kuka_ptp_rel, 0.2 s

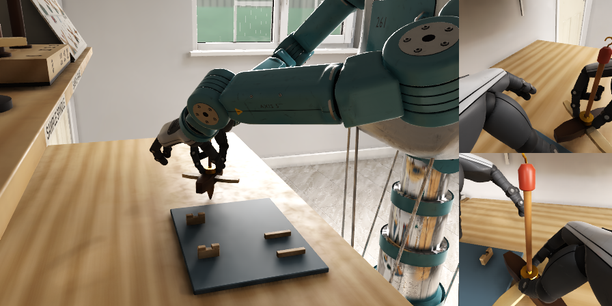R joints 32 41 -62 97 26 -27 78, 467 -91 74, 2 66 -76, 100 -3 0, 11, tips 15 28 124, 15 63 125, 6 45 63. L joints 57 22 -72 70 87 -38 10, 513 -9 123, -30 -49 -82, -85 53 0, 96, tips 15 12 123, 23 -106 124, 7 -106 125. Torso joints 398. Base. Camera 582 716 388, -18 -93 -33, -98 19 1

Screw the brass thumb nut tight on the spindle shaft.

R: GRIP(0.0)
L: PTP_REL {A1 -0.79, A2 -0.66, A3 -0.60, A4 -0.01, A5 -1.63, A6 1.35, A7 1.46}
L: GRIP(83.6)
L: SET_thumb({thumb_x -0.1, thumb_y -14.3, thumb_z 0.9})
L: SET_index({index_x 0.1, index_y 8.4, index_z 0.9})
L: SET_middle({middle_x -0.1, middle_y 10.4, middle_z -0.6})
